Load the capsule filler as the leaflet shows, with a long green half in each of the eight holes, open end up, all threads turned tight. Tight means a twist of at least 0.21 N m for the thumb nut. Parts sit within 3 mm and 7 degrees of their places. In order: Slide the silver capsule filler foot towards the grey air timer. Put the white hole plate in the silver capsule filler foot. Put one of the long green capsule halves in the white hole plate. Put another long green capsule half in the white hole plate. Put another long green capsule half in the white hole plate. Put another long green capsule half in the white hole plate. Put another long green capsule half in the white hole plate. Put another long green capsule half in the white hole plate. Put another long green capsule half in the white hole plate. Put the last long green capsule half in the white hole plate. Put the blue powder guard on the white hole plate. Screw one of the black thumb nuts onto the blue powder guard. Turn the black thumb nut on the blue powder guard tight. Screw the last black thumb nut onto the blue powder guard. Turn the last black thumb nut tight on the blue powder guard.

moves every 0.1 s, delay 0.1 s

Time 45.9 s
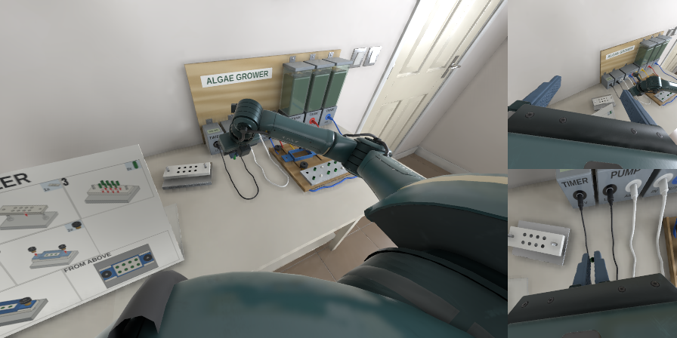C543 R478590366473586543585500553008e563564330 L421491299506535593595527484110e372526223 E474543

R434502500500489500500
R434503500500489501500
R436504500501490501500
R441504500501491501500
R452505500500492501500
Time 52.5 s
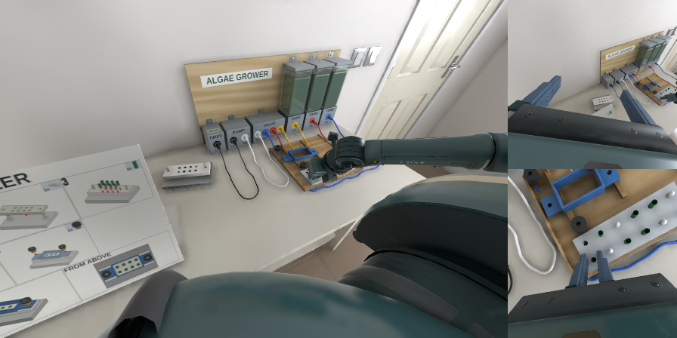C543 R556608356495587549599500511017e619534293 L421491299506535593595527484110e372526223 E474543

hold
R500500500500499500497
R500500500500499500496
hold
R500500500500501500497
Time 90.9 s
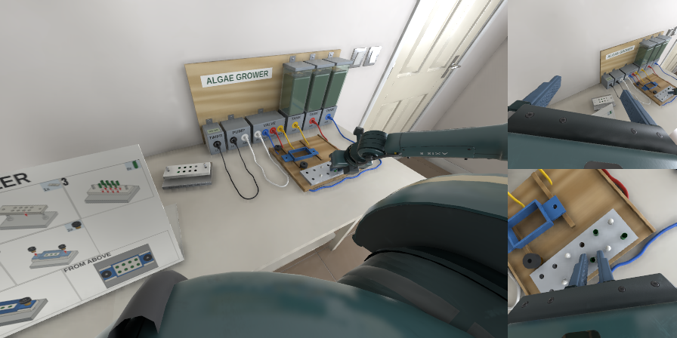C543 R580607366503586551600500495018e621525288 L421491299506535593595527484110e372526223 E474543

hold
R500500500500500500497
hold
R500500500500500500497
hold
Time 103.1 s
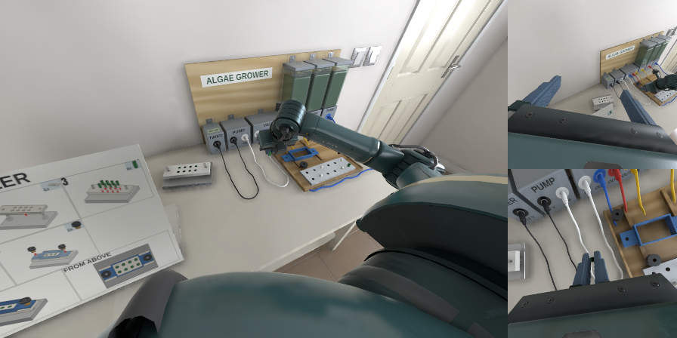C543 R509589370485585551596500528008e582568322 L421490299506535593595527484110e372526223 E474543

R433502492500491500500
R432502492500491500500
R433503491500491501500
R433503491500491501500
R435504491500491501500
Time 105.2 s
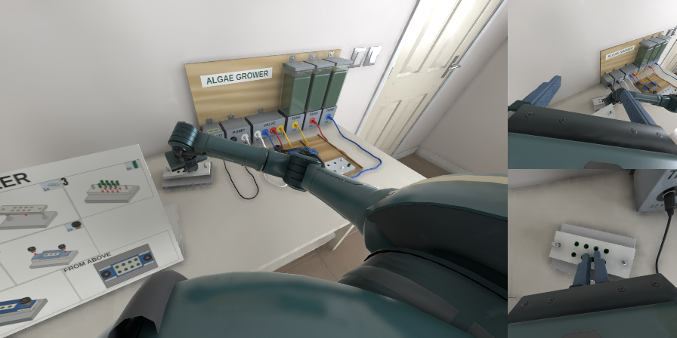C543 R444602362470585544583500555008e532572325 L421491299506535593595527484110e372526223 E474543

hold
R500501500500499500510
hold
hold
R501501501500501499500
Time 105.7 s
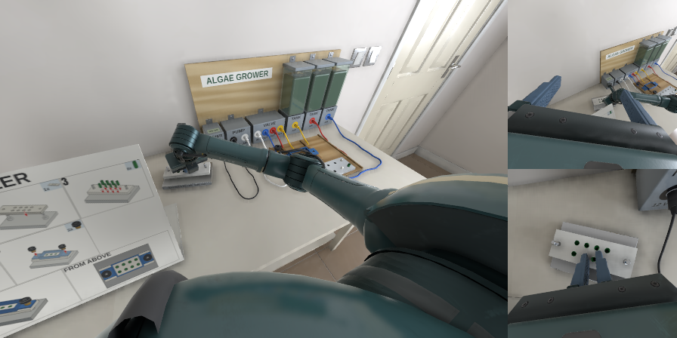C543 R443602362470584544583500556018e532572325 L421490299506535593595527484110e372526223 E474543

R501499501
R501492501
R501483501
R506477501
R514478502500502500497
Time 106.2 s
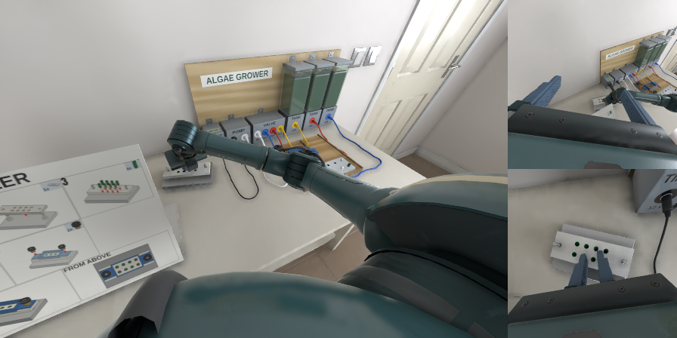C543 R444597362471585544583500555018e532570326 L421490299506535593595527484110e372526223 E474543

R530484503500504500496
R545493504500506500500
R557498506500508500500
R563498506500509500500
R566499506500510500500
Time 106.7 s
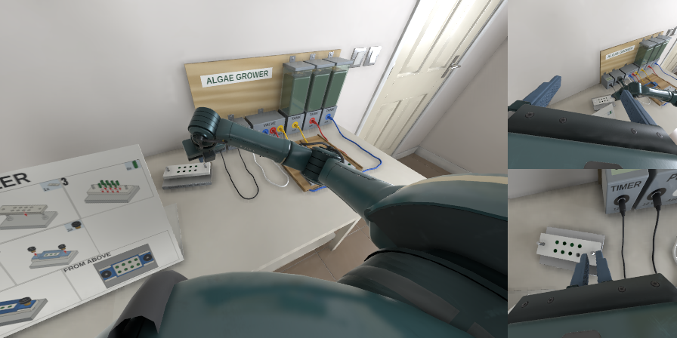C543 R467591364475584548589500546014e553571328 L421490299506535593595527484110e372526223 E474543

R567499506500510500500
R567500506499509499503
R568500506499509499506
R568501506500510500500
R567501506500510500500
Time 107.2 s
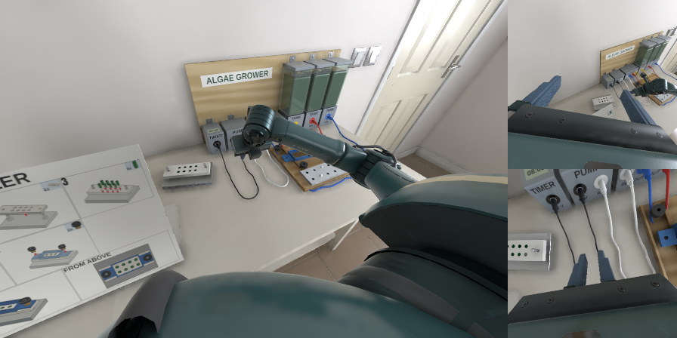C543 R503591367484584551595500530020e585568320 L421490299506535593595527484110e372526223 E474543

R566502506500509499500
R566502506500509499500
R567503505500509500500
R567503505500509500500
R566504505500509500500
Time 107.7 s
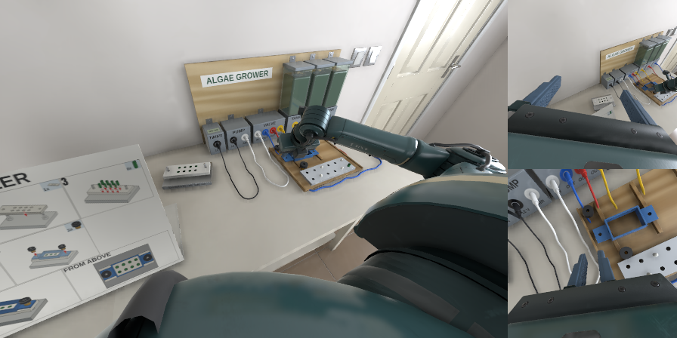C543 R540592369493584553599500513020e612550303 L421490299506535593595527484110e372526223 E474543

R567504505500510499500
R567504505499510499500
R567505506499509500500
R563505505500508500500
R559505504500508499500
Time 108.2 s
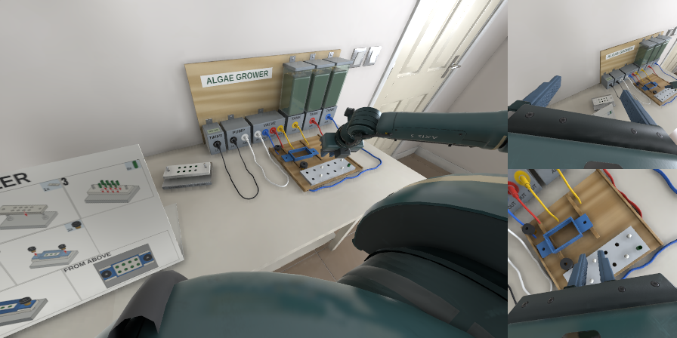C543 R576594372502585553600500495020e620521288 L421491299506535593595527484110e372526223 E474543

R546507503500507499500
R533510502500505500500
R518513501
R507515501
R501511500
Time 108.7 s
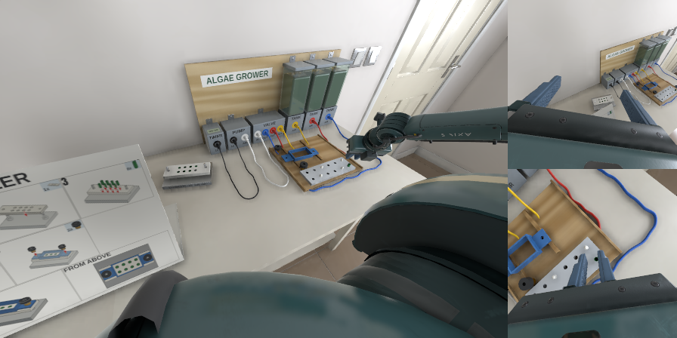C543 R595599373507585553599500486020e620518285 L421490299506535593595527484110e372526223 E474543

hold
hold
hold
hold
R501506500500501500500
R501511500500501500497
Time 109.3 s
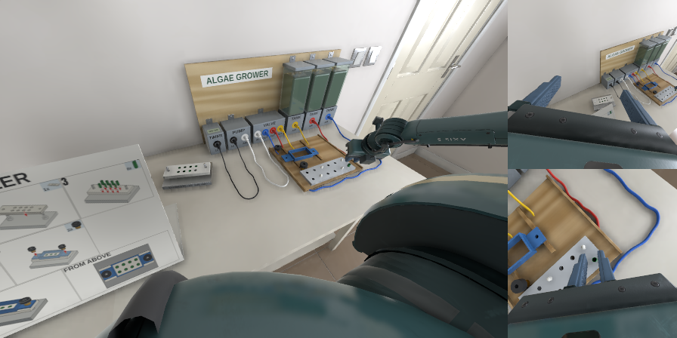C543 R595602373507584553599500486020e620519286 L421490299506535593595527484110e372526223 E474543

R501513500
R500512500500500500496
R500507500
hold
hold
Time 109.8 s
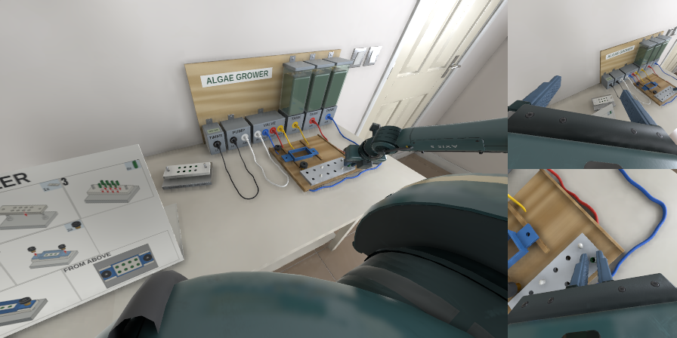C543 R595607373508585553599500486015e620521287 L421490299506535593595527484110e372526223 E474543

R500500500500500500497
hold
R500500500500500500497
hold
R500500500500500500497
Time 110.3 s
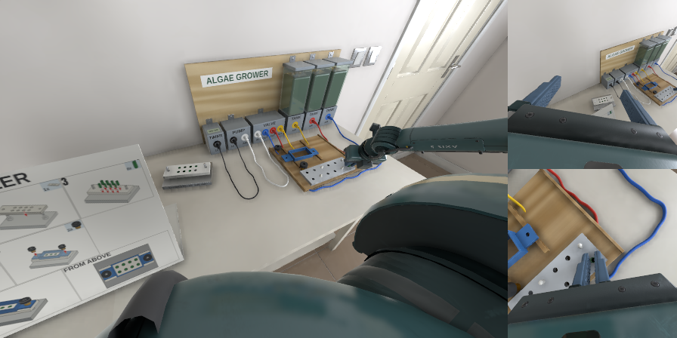C543 R595607373508585553599500486009e620521287 L421490299506535593595527484110e372526223 E474543

hold
hold
hold
R500492500
R500483500
R500477500
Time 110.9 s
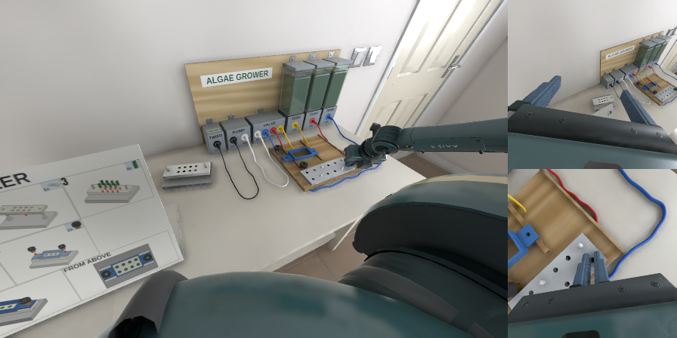C543 R595605373508585553599500485008e620519286 L421490299506535593595527484110e372526223 E474543

R498476500
R494477500
R487480499500499500500e501498496
R474486499500496500500
R461492498500494500500
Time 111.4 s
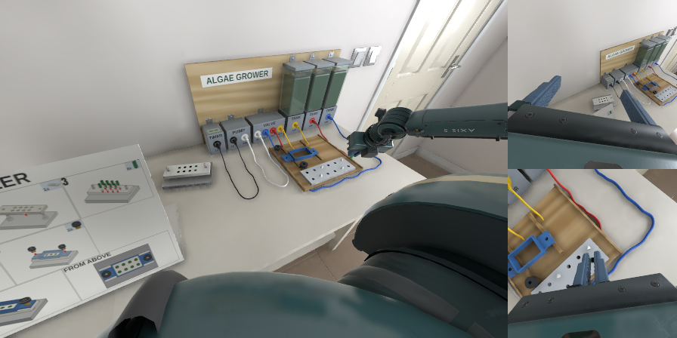C543 R591593372507584553599500487008e620517284 L421491299506535593595527484110e372526223 E474543

R448495497500492500500
R439496496500491500500
R436497495500491500500
R435497496500492500500
R435497496501492501500
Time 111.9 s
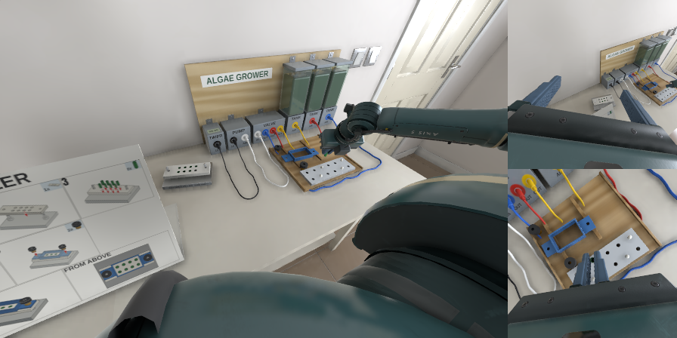C543 R560590370499585553600499503008e617539297 L421491299506535593595527484110e372526223 E474543

R436498495500491501500
R435499495500491500500
R435500495500491500500
R434500495500491500500
R434500495500491500500
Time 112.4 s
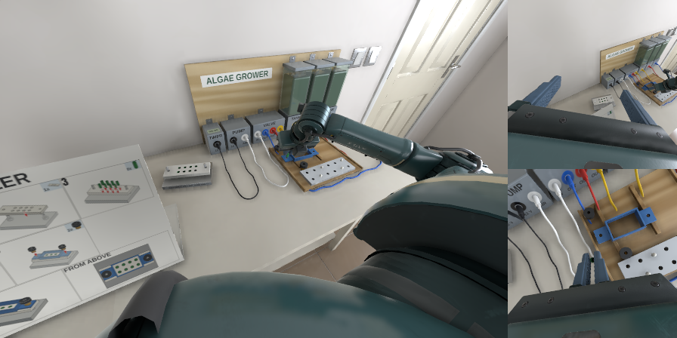C543 R525589368490585552598500519008e594566315 L421491299506535593595527484110e372526223 E474543

R435501495500491501500
R435501494500491501500
R434502494500490500500
R435502494500490500500
R436503494500491501500
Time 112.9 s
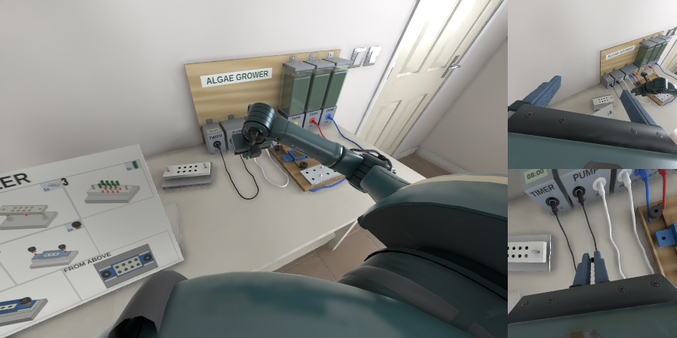C543 R489590366481585550593499536008e564573325 L421491299506535593595527484110e372526223 E474543

R436503494500491501500
R438504495500491501500
R442504495501492501500
R453506496500493500500
R466507497500495500500
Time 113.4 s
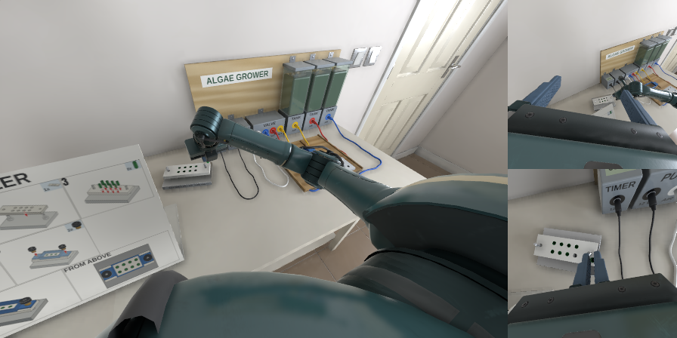C543 R456592363473584546586500550008e538571327 L421491299506535593595527484110e372526223 E474543

R481511499500497501500
R493514500
R499511500
hold
R500500500
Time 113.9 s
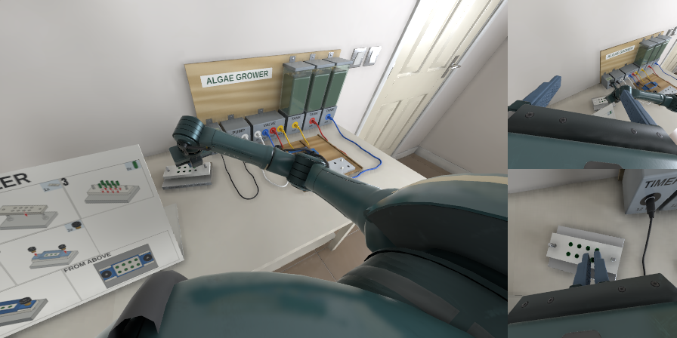C543 R448597363471585545584500554008e535573325 L421491299506535593595527484110e372526223 E474543

hold
hold
R500503500
R501506499
R501508500
R501509500
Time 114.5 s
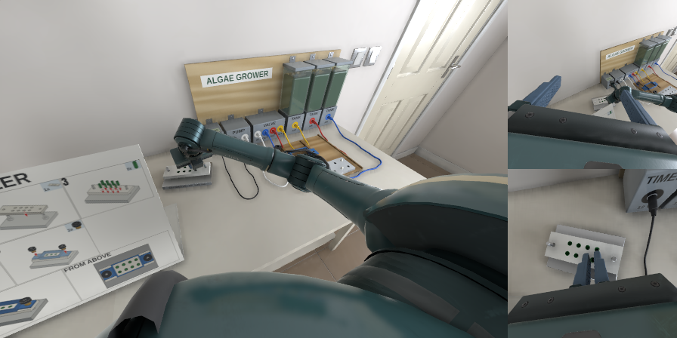C543 R448599363471584545584500554008e535573325 L421491299506535593595527484110e372526223 E474543

R500509500
R500507500
hold
R500501500
hold
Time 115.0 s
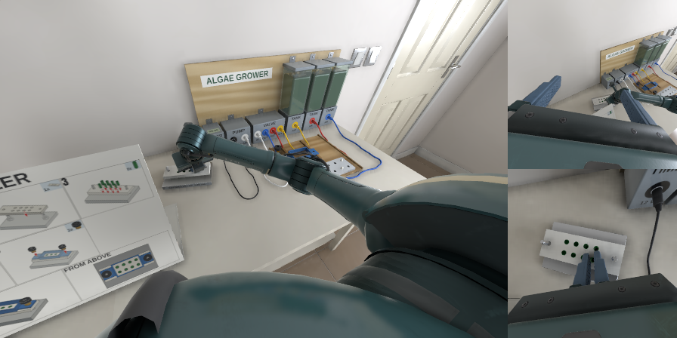C543 R448602363471584545584500553008e536575324 L421491299506535593595527484110e372526223 E474543

hold
R500500500500500500510
hold
hold
hold
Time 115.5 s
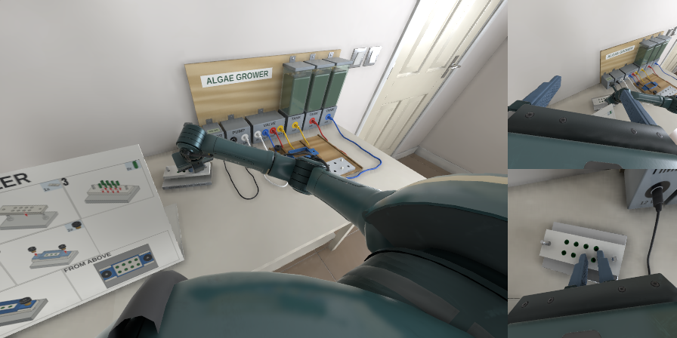C543 R448602363471584545584500553018e535575324 L421491299506535593595527484110e372526223 E474543

R500496500
R500487500
R503480501500499500500
R508477503500498500500
R518481506500494499508
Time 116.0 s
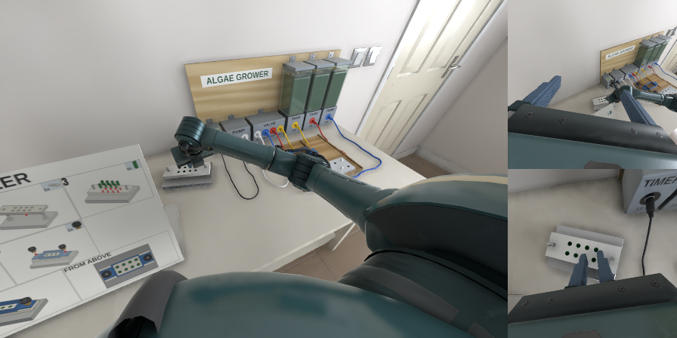C543 R450595363471584545584500555018e537572326 L421491299506535593595527484110e372526223 E474543

R529488509500488499500
R539495511500485499512
R545498513499483499500
R547498514499482498512
R547498513500482498500
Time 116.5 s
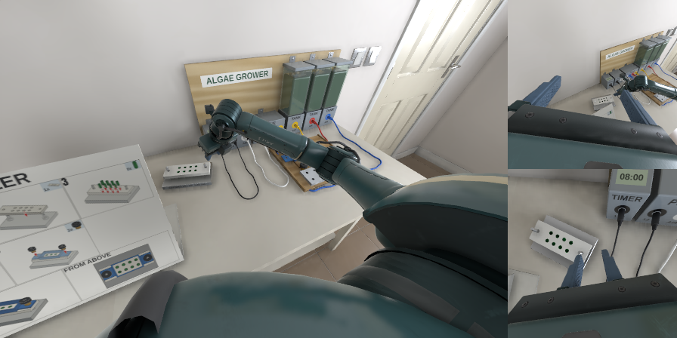C543 R471591369462586535565498576043e559569328 L421491299506535593595527484110e372526223 E474543

R546499513500482499517
R547499513499482499500
R547500513499482498514
R547500513500482498500
R548501513500482498503
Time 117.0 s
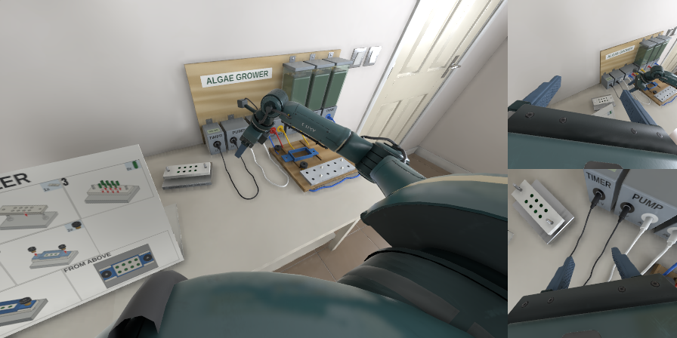C543 R497590376455587520536498593069e581564324 L421491299506535593595527484110e372526223 E474543

R548502513500482498500
R548502513500482498500
R549503513500482498500
R548503512499482498500
R548503512499482498500
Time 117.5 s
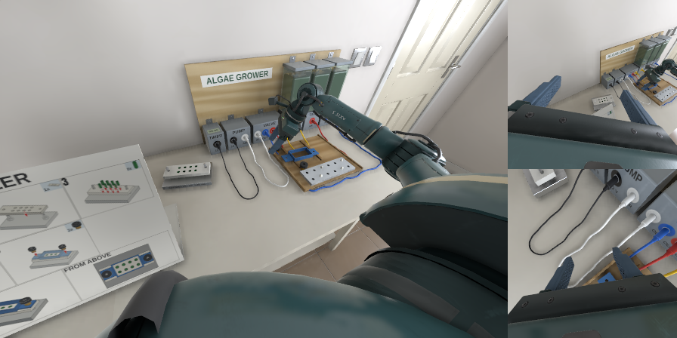C543 R524591382453588503503498600072e591560320 L421491299506535593595527484110e372526223 E474543

R548504513500482498500
R548505513500482498500
R543506511500483498500
R533507509500486499500
R522510505500491499500
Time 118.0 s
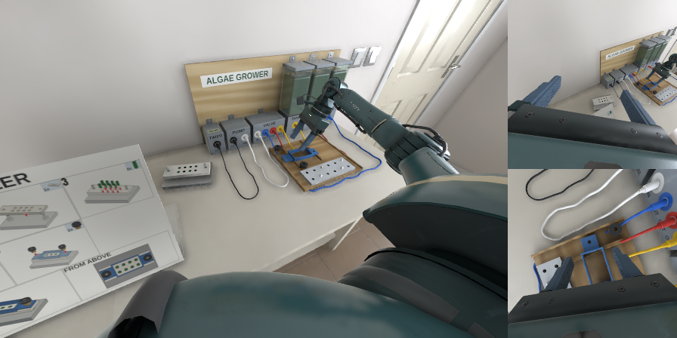C543 R548594389456589489472499596072e589556323 L421491299506535593595527484110e372526223 E474543

R511514502
R504513501
hold
hold
R500500500
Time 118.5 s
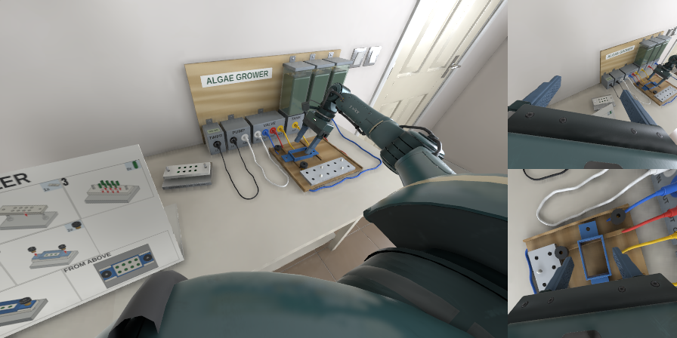C543 R551598389458590487469499595072e588557323 L421491299506535593595527484110e372526223 E474543

hold
hold
R500506500500499500496
R499512500501498500500
R499515500501498500496
R499514500500499500500
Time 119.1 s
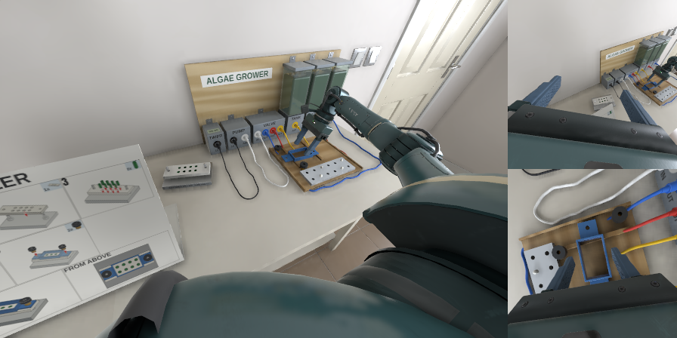C543 R551603389458590487467498594065e588558322 L421491299506535593595527484110e372526223 E474543

R499512500
R499510500
R500506500
hold
hold
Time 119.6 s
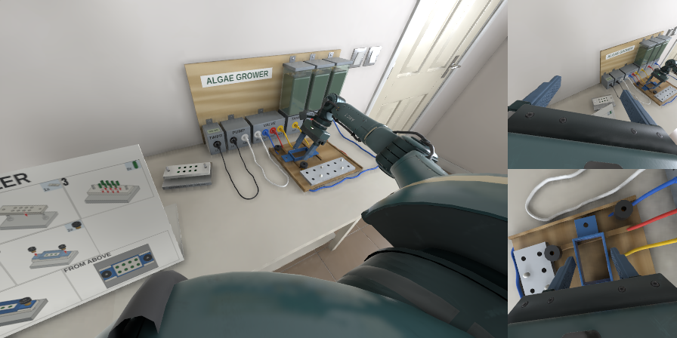C543 R550607389458590487467498594065e587560323 L421491299506535593595527484110e372526223 E474543

R500500500500500500496
hold
R501500500500500500496
hold
R500500500500500500496
hold
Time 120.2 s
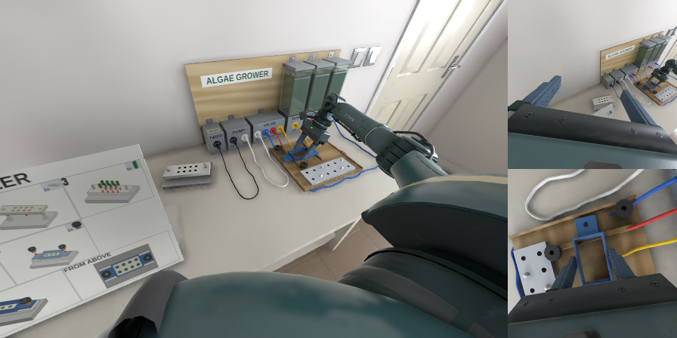C543 R550607389458590487467498594055e587560323 L421491299506535593595527484110e372526223 E474543

R500500500500500500496
hold
R500500500500500500496
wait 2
R500491500500500500505
R500482500
R500475500
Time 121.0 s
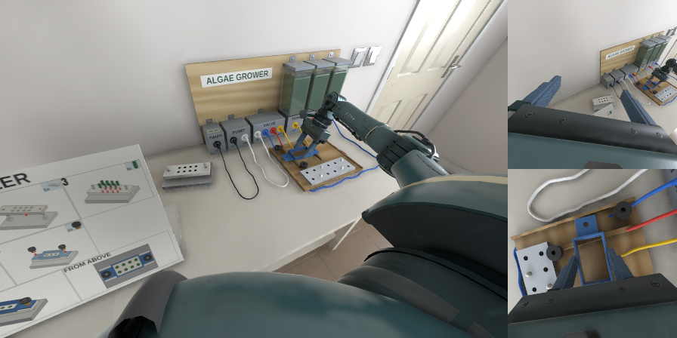C543 R550603389458590487467498594055e588558323 L421491299506535593595527484110e372526223 E474543

R499471500
R496470500
R490473498
R477481495500501500500
R463489491500503500500
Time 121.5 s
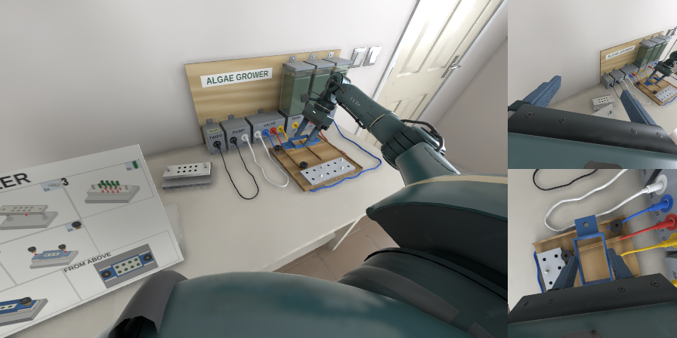C543 R545589388458590487468498595055e588554324 L421491299506535593595527484110e372526223 E474543

R449494488500503500500e490510502
R441496485500503500500
R438497485500503500500
R438498485500504501500
R437499484499504501500
